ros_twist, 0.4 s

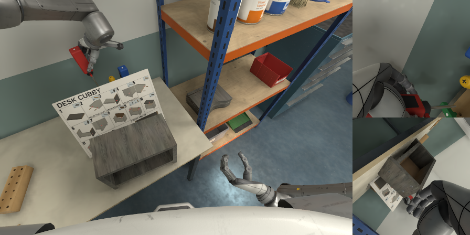R 334 -250 953, 98 10 17, -10 100 0, 46, tips 14 20 134, 25 82 135, 7 82 135, -12 82 131. L 757 334 1096, -26 46 -85, -89 -45 3, 35, tips 14 -24 134, 26 -76 136, 5 -76 135, -12 -75 132. Base. Head -5 56. Camera 127 -7 1574, 55 -5 -83, -9 -100 0

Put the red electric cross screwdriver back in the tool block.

right_twist: {linear: {x: 0.000, y: 0.000, z: 0.000}, angular: {x: 0.00, y: 0.00, z: 0.00}}
right_gripper: {position: 0.046}
right_thumb: {thumb_x: 0.000, thumb_y: 0.000, thumb_z: 0.000}
right_index: {index_x: 0.000, index_y: 0.000, index_z: 0.000}
right_middle: {middle_x: 0.000, middle_y: 0.000, middle_z: 0.000}
right_ring: {ring_x: 0.000, ring_y: 0.000, ring_z: 0.000}
left_twist: {linear: {x: 0.011, y: 0.002, z: -0.050}, angular: {x: 0.00, y: 0.00, z: 0.00}}
left_gripper: {position: 0.020}
left_thumb: {thumb_x: 0.000, thumb_y: 0.000, thumb_z: -0.003}
left_index: {index_x: 0.000, index_y: 0.000, index_z: 0.000}
left_middle: {middle_x: 0.000, middle_y: 0.000, middle_z: 0.000}
left_ring: {ring_x: 0.000, ring_y: 0.000, ring_z: 0.000}
cmd_vel: {linear: {x: 0.000, y: 0.000}, angular: {z: 0.000}}
head: {pan: 0.00, tilt: 0.00}
